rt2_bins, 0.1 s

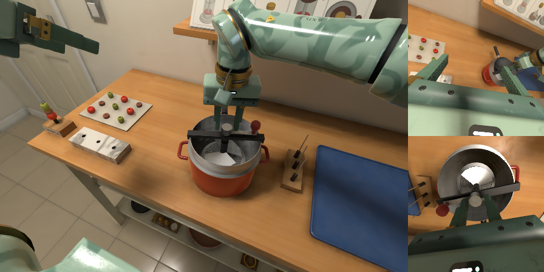R 466 118 1072, -1 0 -100, -34 94 0, 34. L 371 403 1245, 77 -22 -60, -11 -97 21, 110. Base. Camera 133 32 1392, 63 27 -73, 40 -92 0

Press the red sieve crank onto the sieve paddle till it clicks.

0 128 128 129 129 128 128 176 128 128 128 128 128 128 0 128 128 128
